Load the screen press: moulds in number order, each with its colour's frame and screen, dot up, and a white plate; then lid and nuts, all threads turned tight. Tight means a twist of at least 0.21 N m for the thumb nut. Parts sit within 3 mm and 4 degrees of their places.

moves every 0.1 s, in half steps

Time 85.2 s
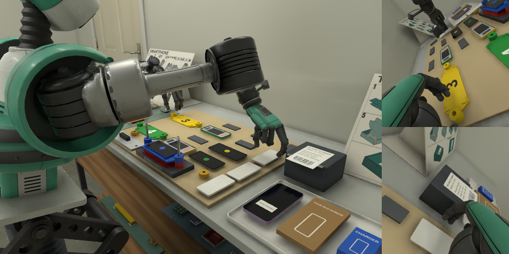C522 R552598444501600500565499424070t515504624i524589625m507589625r490540566l479539560e516525384 L473595552513599490428517567051t515486624i524420626m507421625r490459566l479461559e393548517

hold
hold
R498512499502498501500t500503500i500497500m500497500
R497524497t500505500i500495500m500495500
R497528497i500495500m500495500
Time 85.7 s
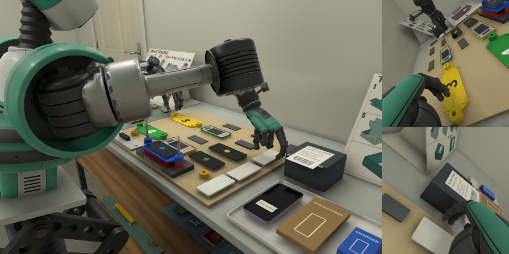C522 R552601443501600501565499424065t515507624i524586625m507587625r490540566l479539560e516526383 L473595552513599489428517567051t515486624i524420626m507421625r490459566l479461559e393548517

R498524499502500501500t500504500i500495500m500495500
R498516499t500504500i500495500m500495500
Rt500504500i500495500m500495500
Rt500504500i500495500m500495500
Rt500504500i500495500m500495500
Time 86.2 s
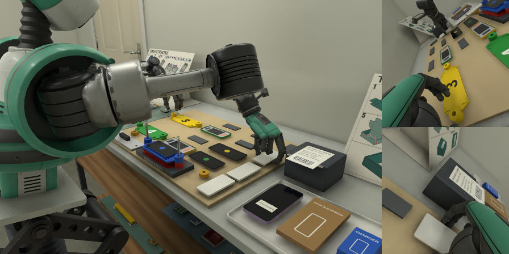C522 R552605443501600501565500424051t515513624i524578625m507579625r490540566l479539560e516528384 L473595552513599490428517567051t515486624i524420626m507421625r490459566l479461559e393548517

Rt500504500i500495500m500495500
Rt500504500i500495500m500495500
Rt500500499i500499500m499500500
Rt500505500i500499500m500499500r500500499
Rt501510499i499497499m500497499r500500497l500500498
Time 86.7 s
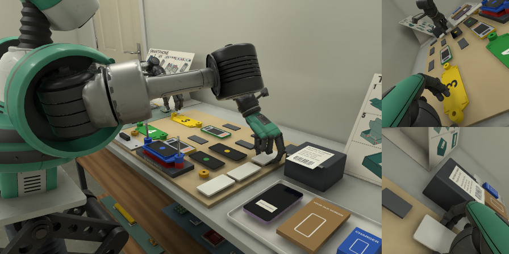C522 R551605443501600501565500424046t515514624i524575626m506575625r490540566l479539560e516528383 L473595552513599490428517567051t515486624i524420626m507421625r490459566l479461559e393548517

Rt501513499i499495499m500495499l501500497
Rr500500497
Rt500512498i500493499m500493498r500500497l501501497
R500496500500498500500r500500497 L500500500t500497501i500503500m500503500
R500484500500492500500r500500497l500500498 L500512500t500495501i500506500m500505500
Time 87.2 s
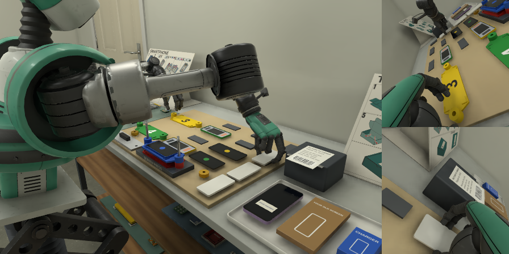C522 R552604443501600501566500425044t515516624i524575625m507575625r490540561l479540555e516528383 L473595552513599489428517567049t515485624i524421626m507421625r490459566l479461559e393548517

R500472500500486500500r500501497l500500498 L502524501t500495500m500505500
R500476500500476500500 L502530501497502500500t500495500i500506500m500505500
R500490500498466499500r500501497l500501498 L501526498t500495500i500507500m500505500
R498498499498462499500e505486473 L501516498500500500500i500507500m500505500
R496498499500460500500 Lt500496500i499507500m500505500
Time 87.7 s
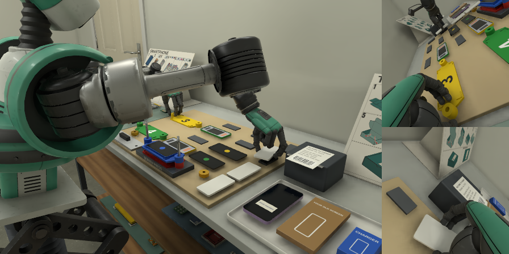C522 R551601443501600500582499443044t515516624i524574625m507575625r490541557l479541552e517524378 L473602552513598488429518568032t515478625i524432626m506430625r490459566l479461559e397551516

R483494501500460500500t501512498r499501499l500501499 Lt500495500i499507500m500505500
R469494500500462500500 Lt500495500i500507500m500505500
R446492502500462500500e500480472 Lt500495500m500505500
R428490502499462502500 Lt500494500i500501499m500505500
R411486503499462502500 Lt500499500m500505500
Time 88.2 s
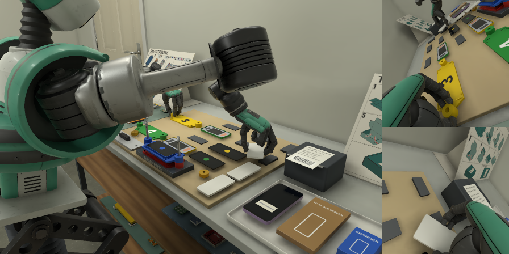C522 R540599444500600500597500476044t515516624i524574625m507575625r490542556l478542551e518520369 L473602552513598488429518568020t516473625i524438626m506437626r490459566l479461559e397551516

R404486502500462500500 Lt500495499i499506499m500502499
R400486504500460500500 Lt500489497i499510498m500504498r500500498l500499498
R400484504499460502500e495480496 Lt501485496m499505497r500500497l501500497
R400484504499462502500 Lr500500497l501499497
R398486503499462502500 Lt501485496i498509498m500507498r500500497l501499497
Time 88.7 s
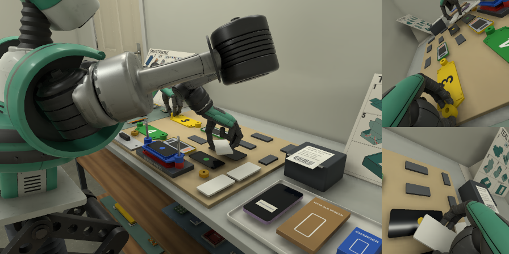C522 R514595444500600500599500512044t515516624i524574625m507575625r490542556l478542551e517516367 L473602552513598488428518568018t515471625i525440626m506438625r490460563l479461557e397550516

R399486501499462502500 Li498509497r500500497
R401486503499462502500t502512499r500501499e494484516 Lt501485496m500507497r500500497l500500498
R400486504500462503500e491484526 Lt502484496i498509497r500500497l500500498
R400486504500460503500e490484528 Lt502483495l500500498
R400486504499462502500 Lr500499497l500499498
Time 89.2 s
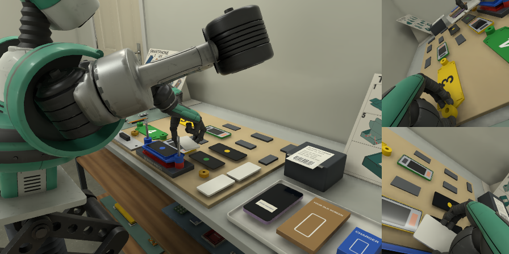C522 R487591445500600499589501546044t516516624i524574625m507574625r490543556l478542551e515512372 L473601552513598489429517568018t515472625i524441626m506438625r490460559l479460553e397550516

R407490502499464502500 Lm499507497l500499498
R428500502500472503500 Lt502482495i498510497m499508497
R452514501500482503500 Lr500499499l500499499
R476512501499490502500 Li498511496
Lt503481494r499499499
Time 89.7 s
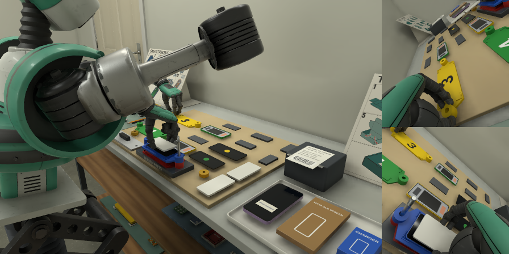C522 R470592445499600498576502565044t516516624i524574625m507574625r490543556l478542551e514512380 L473602552513598488429517568017t515471625i524441626m506438625r490458556l478458551e397551516

Lm500509496r499499499
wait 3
Li498509497l501501501
hold
hold
Ll501501501
hold
Ll501501501
hold
Rt500513498
hold
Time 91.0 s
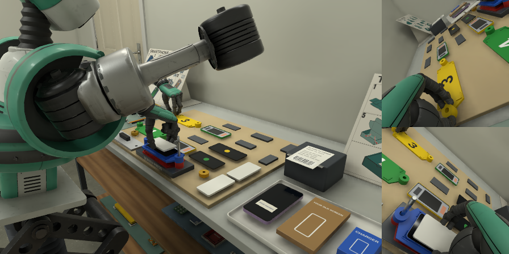C522 R470592445499600498576502565044t516516624i524574625m507574625r490543556l478542551e514512380 L473602552513598488428517568017t515471625i524441626m506438625r490457556l479460552e397551516

hold
R500506500502500501500
R503510500503500503500
R504508498
hold
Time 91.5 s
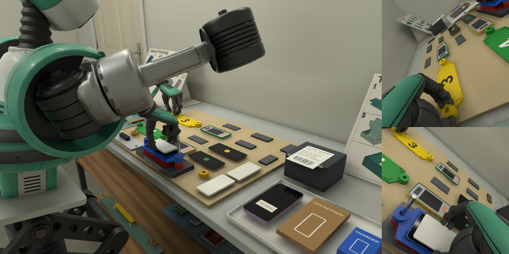C522 R470594445498600499576502565044t515516624i524574625m507574625r490543556l478542551e514513379 L473602552513598488428517568017t515471625i524441626m506438625r490457556l479460552e397551516

hold
hold
Rt500506500i499497500m500497500
Rt499500500i500499500m500499500
Rt500499500i500501500m500501500
Rt500499500i500502500m500502500
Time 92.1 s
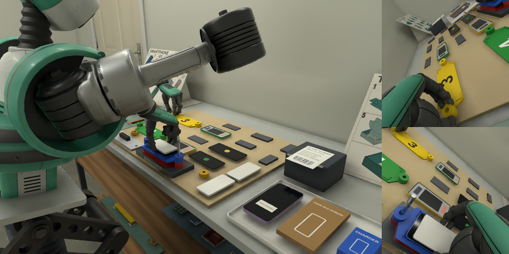C522 R470594445498600499576502565047t515514625i524575625m507576625r490543556l478542551e514513379 L473602552513598488428517568017t515471625i524441626m506438625r490457556l479460552e397551516

Rt500499500i500503500m500503500
Rt500498500i500503500m500503500
Ri500504500m500504500r500499502l500499501
Rt500499500r500498506l500500503
Rr500498506l500499503
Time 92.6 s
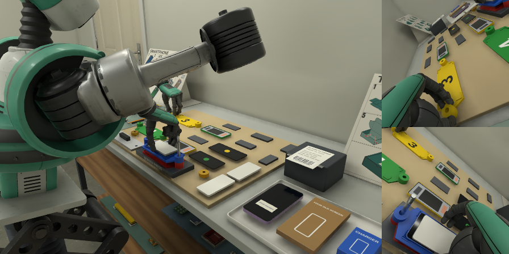C522 R470594445498600499576502565053t515512625i524580625m507580625r490541560l478541553e514513379 L473602552513598488428517568017t515471625i524441626m506438625r490457556l479460552e397551516

Rr500497504l501497504
Rt500501500r500500504l501498504
Rl501499503
Rm499500500r500501503
Rl500500502
hold
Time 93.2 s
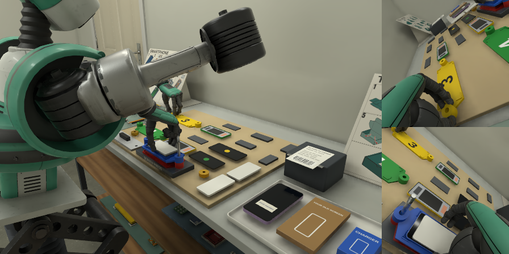C522 R470594445498600499576502565053t515513625i524580625m506581625r490540565l479539558e514513379 L473602552513598488428517568017t515471625i524441626m506438625r490457556l479460552e397551516

R507492501t500495500i500506500m500506500 L500490494
R521476500t500489500i500511500m500511500 L497470485
R547468498t500487500i500513500m500513500e504482443 L493458462
R575472492501500498500e506486419 L489454433
R594482491500500497500 L486458412
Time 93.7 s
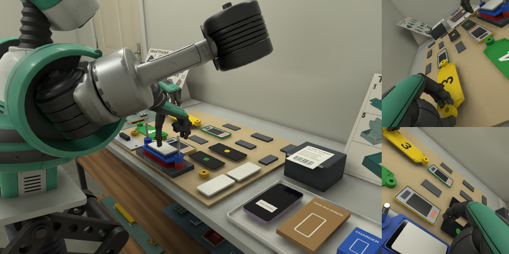C522 R480589445498600499576502565079t515500625i524594626m506594626r490540566l478539559e515510368 L472595544513599489428517568017t515471625i524440626m506438625r490457556l479460552e385550519

R601496489500500497500 L483462402e414490506
R604504488 L483462402498498499500
R605506487501500498500 L483462402
R603508487501500496500 L483462402
R600508487e495518454 L483464402
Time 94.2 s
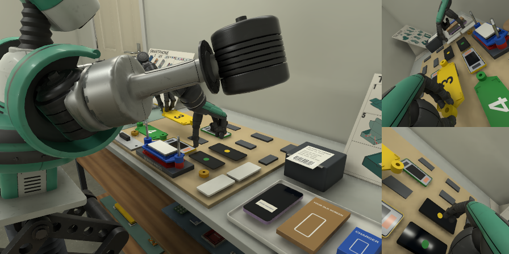C522 R507589442500600500576500565081t515499625i524595626m506595626r490540566l478539559e516517348 L467585518513599490428517567017t515471625i524440626m506438625r490457556l479460552e366547519

R584506490e494510466 L485464403
R565504492e495506478 L484462405
R541504495 L484464405
R517498499501500498500 L484462405
R503498500 L482466404
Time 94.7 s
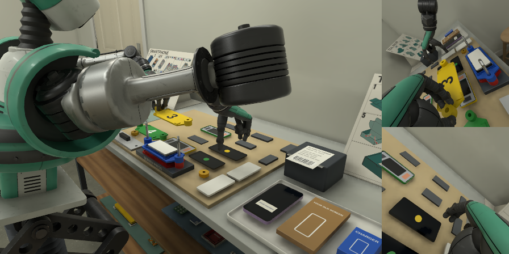C522 R523590441501600500576499565081t515499625i524595626m506595626r490540566l478539559e515518342 L463576493513599490428517567017t515471625i524440626m506438625r490457556l479460552e358543518

L482468404498498499500
L482474404
L481482405e499488502
L482488416496500499500
L485494437497498497500
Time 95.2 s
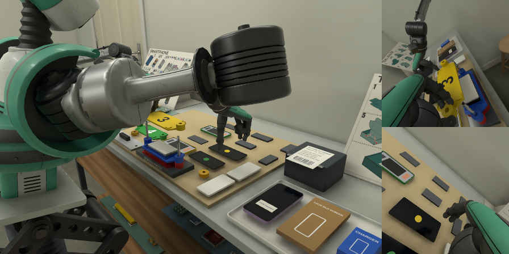C522 R522590441501600501576499565081t515499625i524595626m506595626r490540566l478539559e515519342 L458570468514598489427517566017t515471625i524440626m506438625r490457556l479460552e357541518

L490498463
L496498483
hold
L500500500
hold
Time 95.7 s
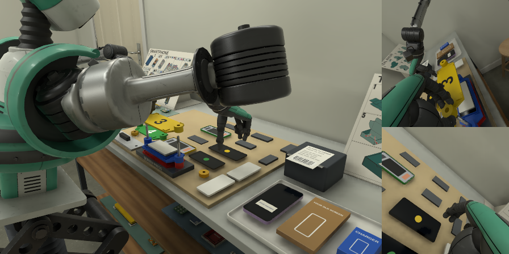C522 R522590441501600501576499565081t515499625i524595626m506595626r490540566l478539559e515519342 L457570463515598489426518565017t515471625i524440626m506438625r490457556l479460552e357541518

L500504500496502502500
L502512501493504505500
L502518501493504505500
L502520501496504505500
L500522500
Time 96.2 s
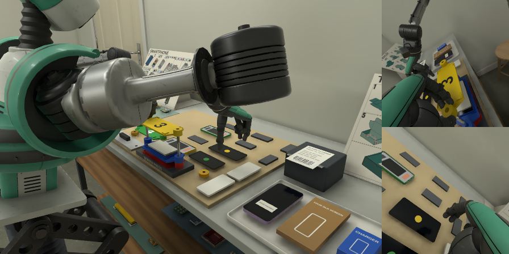C522 R522590441501600501576499565081t515499625i524595626m506595626r490540566l478539559e515519342 L457574463511598485428518567017t515471625i525440626m506438625r490457556l479460552e359542518

L500524500
L500518500
L500508500
hold
hold
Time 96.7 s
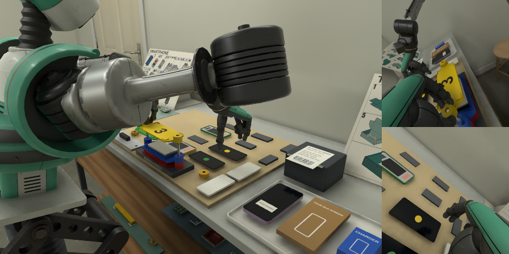C522 R522590441501600501576499565081t515499625i524595626m506595626r490540566l478539559e515519342 L457578463510598485428518567017t515471625i524440626m506438625r490457556l479460552e359544518

hold
L500502500
L500508500
L497510500498500499500
L497508500
L498506499
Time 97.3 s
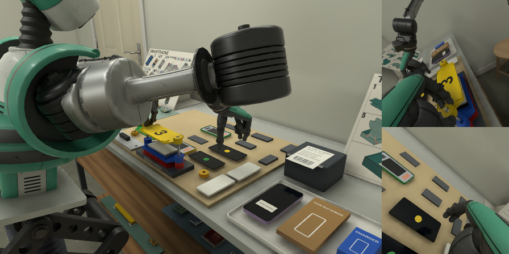C522 R522590441501600501576499565081t515499625i524595626m506595626r490540566l478539559e515519342 L457580463511598484428519567017t515471625i525440626m506438625r490457556l479460552e358544518

hold
hold
L500498500
hold
hold
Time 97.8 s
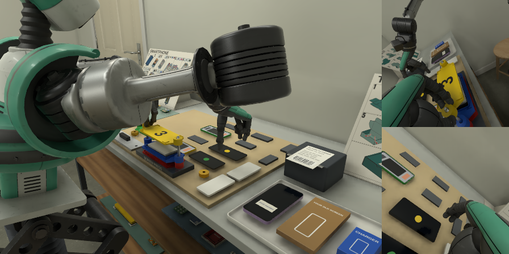C522 R522590441501600501576499565081t515499625i524595626m506595626r490540566l478539559e515519342 L457580463511598484428519567017t515471625i525440626m506438625r490457556l479460552e358544518

L500514500
L500530500
L500534500
L500530500
L500524497501500498500
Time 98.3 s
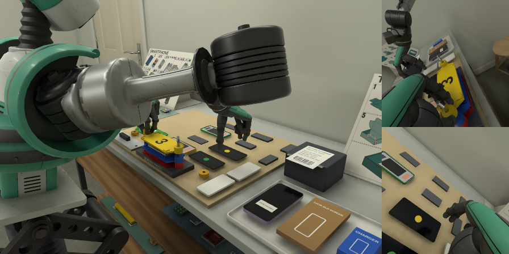C522 R522590441501600501576499565081t515499625i524595626m506595626r490540566l478539559e515519342 L457587463511598484428519567017t515471625i525440626m506438625r490457556l479460552e358546518

L500520497
L498512499
hold
hold
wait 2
Lt502486496i498507498m500507497l500501501
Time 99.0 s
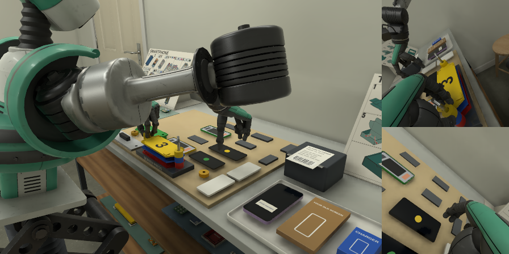C522 R522590441501600501576499565081t515499625i524595626m506595626r490540566l478539559e515519342 L457589463511598485428518567017t515471625i524440626m506438625r490457556l479460552e357547517

R496500502 L500496500t501495499i499502499m500502499
R481502513 Lt500501500i500499500m500499500l500499500
R462506526 L500496503t500501500i500499500m500499500l500499500
R441510542 L501486517t500502500i500499500m500498500
R426510553e510484582 L503476537502502501500t500502500i500498500m500498500l501500500
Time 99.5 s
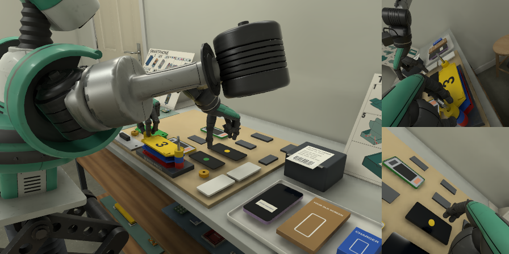C522 R513592447501600500576499565081t515499625i524595626m506595626r490540566l478539559e516518350 L457587465511598485428518567023t515473625i525436627m506435626r489457556l478460552e357547517

R418512559e505482596 L504488566503506500500t500505500i500495499m500495500r500501501l501500501
R417512561e500488602 L505508590501508498500t500509500i500488499m500490500r500501502l501501504
R416514560e493498601 L496520604501508498500t500513499i499484498m500486499r500502506e495504496
R417512561e487502599 L488518607504508498500t500508499i499489499m500491499r500501504l500500502e484492497
R418512557e482508595 L473516603504506498500t500504500i499496500m500495500r501503504l500500502
